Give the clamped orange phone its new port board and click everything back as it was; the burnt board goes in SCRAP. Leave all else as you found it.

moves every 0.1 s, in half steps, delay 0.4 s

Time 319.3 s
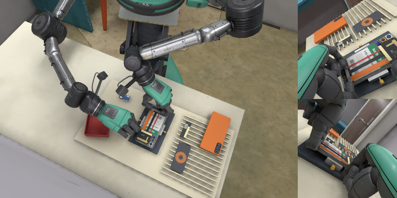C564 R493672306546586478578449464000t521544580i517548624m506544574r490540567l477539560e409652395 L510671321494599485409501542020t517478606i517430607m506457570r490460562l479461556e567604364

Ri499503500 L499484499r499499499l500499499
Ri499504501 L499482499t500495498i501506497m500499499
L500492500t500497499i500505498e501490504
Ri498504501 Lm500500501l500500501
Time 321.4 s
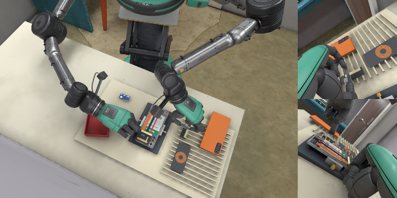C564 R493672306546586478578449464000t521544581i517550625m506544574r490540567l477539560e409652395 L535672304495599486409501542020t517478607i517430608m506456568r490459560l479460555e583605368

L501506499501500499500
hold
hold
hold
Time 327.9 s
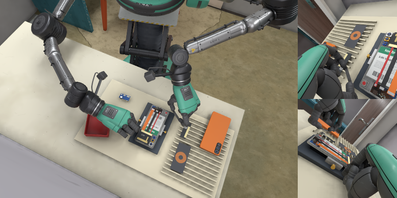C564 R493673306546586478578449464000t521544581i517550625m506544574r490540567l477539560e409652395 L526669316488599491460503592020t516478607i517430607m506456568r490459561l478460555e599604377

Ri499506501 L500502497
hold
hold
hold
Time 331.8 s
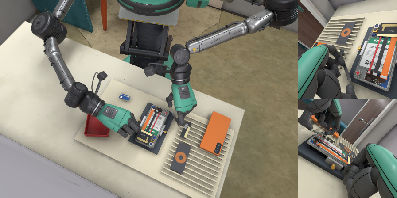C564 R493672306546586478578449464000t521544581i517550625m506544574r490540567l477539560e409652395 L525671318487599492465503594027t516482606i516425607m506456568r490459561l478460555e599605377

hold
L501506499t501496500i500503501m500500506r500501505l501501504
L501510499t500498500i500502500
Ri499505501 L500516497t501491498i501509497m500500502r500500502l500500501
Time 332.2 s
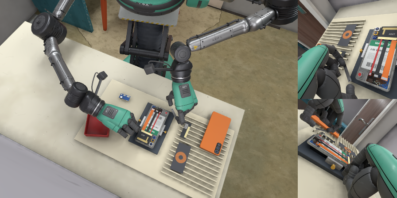C564 R493672306546586478578449464000t521544581i517550625m506544574r490540567l477539560e409652395 L525670318487599493465502594026t516482606i516426607m506456568r490459561l478460555e599605378

L500518497t502484496i503515494m500500497r500500497l500500498
L500518497t501486496i502512495r500500497
L501516499t501490497i502509497m500500497r500500497l501499497
Ri499506501 L501514499t500493498i501507499m500500497r500500497e500498500
L501510499t500496498i500505499m500500497l501499498
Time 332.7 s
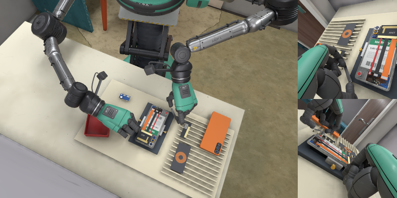C564 R493672306546586478578449464000t521544581i517550625m506544574r490540567l477539560e409652395 L525672318487599493465502594020t516478606i517430606m506456573r490460564l479461558e599606377

Lt500497499i500503499m500500497r500499497l500500498
L500502497t500498499i500502499m500500497l500500498
Lt500499499i500501499m500499498l500499499
Lt500500499i500501500m500499501r499499501l500500501
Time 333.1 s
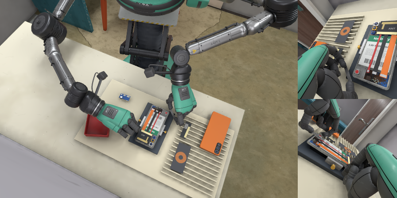C564 R493672306546586478578449464000t521544581i517550625m506544574r490540567l477539560e409652395 L525675318487599493465502594019t517477607i517430607m506456568r490460560l479460555e599606377

Lm500500503r500500502l500500502
L501502496t500497499i501504499m500500502
L502502493t500495499i501505498m500500499r500499499l500500499
L502502493m500500497r500499498l500499498
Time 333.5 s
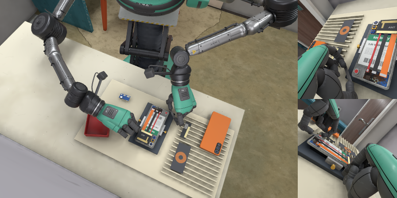C564 R493672306546586478578449464000t521544581i517550625m506544574r490540567l477539560e409652395 L525675318487599493465502594019t517477606i517430607m506456565r490459558l479459553e599606377

L502502493t500494499i501507498r500499497
L502502493m500499497l500499498
L503502492r499499498
hold
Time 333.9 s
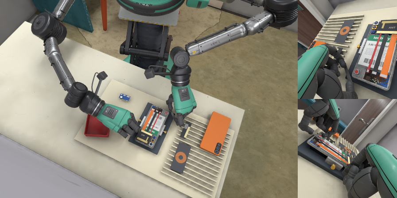C564 R493672306546586478578449464000t521544581i517550625m506544574r490540567l477539560e409652395 L525675318487599493465502594019t517477606i517430607m506456567r490458559l478459554e599606377

hold
hold
L500502503t500495498i500505498
L498502507t500496499i500504499
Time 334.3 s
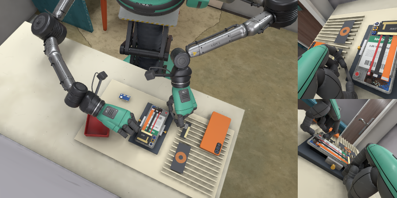C564 R493672306546586478578449464000t521544581i517550625m506544574r490540567l477539560e409652395 L525675317487599493465502594020t517477607i517430608m506455563r490457556l478458551e599606377

L497502508t500497499m500500501r500500501
L496502507i500503499m500501502r500501502l501501501
L497506503t500498499m500501503l501501502
L500508500m500501503r500501502l501501502
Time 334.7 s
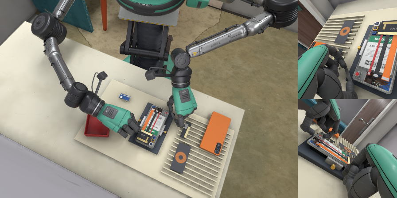C564 R493672306546586478578449464000t521544581i517550625m506544574r490540567l477539560e409652395 L525675317487599493465502594020t517477607i517430608m506455563r490457556l478458551e599606377

L501510499i500502499r500501502l501501502
L501510499m500500502r500501502
L501510499m500500502r500500502l500500502
L501510499
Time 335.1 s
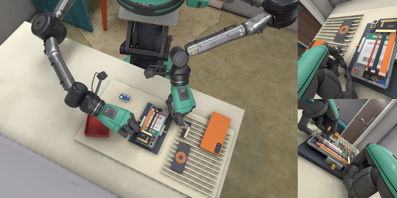C564 R493672306546586478578449464000t521544581i517550625m506544574r490540567l477539560e409652395 L525676319487599492465503594019t517477607i517430608m506456566r490458558l478459553e599607376

Lt500499500m500500501r500500501
Lm500500501
hold
Lt499500500i500501500m500500502r500500502l501500501
Lt500502500i500499501m500500504l501501503
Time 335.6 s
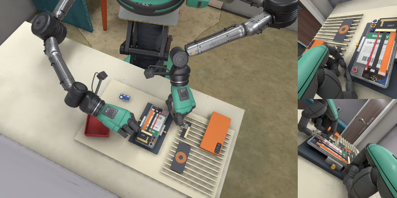C564 R493673306546586478578449464000t521544581i517550625m506544574r490540567l477539560e409652395 L525676319487599492465503594019t517477606i517430607m506456569r490459561l478460556e599607376

Lt500503500i500497501m500500504r500500502
Lm500500503r500500502l500501503
Li499496501r500500502
hold
Lr500501501
L501500496i500501500r500501501
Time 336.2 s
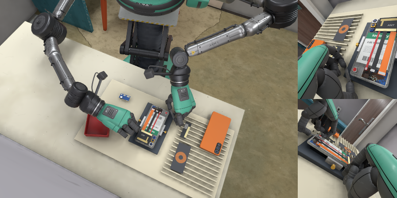C564 R493673306546586478578449464000t521544581i517550625m506544574r490540567l477539560e409652395 L525677319487599492465503594022t517480606i517428607m506456574r490459564l479461559e599607376

Li500501500
hold
hold
L499500499
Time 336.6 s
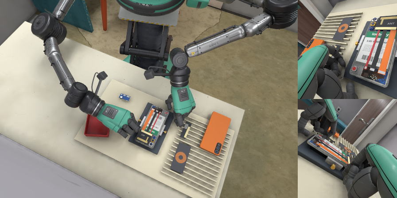C564 R493672306546586478578449464000t521544581i517550625m506544574r490540567l477539560e409652395 L525677319487599493465502594024t517480606i516426608m506456574r490460566l478461560e599607376

hold
L497498500
L497498500
L497498500
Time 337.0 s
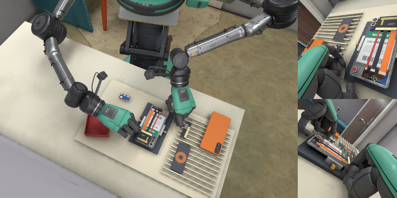C564 R493672306546586478578449464000t521544581i517550625m506544574r490540567l477539560e409652395 L525677318487599493465502594024t517480606i516427608m506456574r490460566l478461560e599607376

hold
L500500500
hold
hold
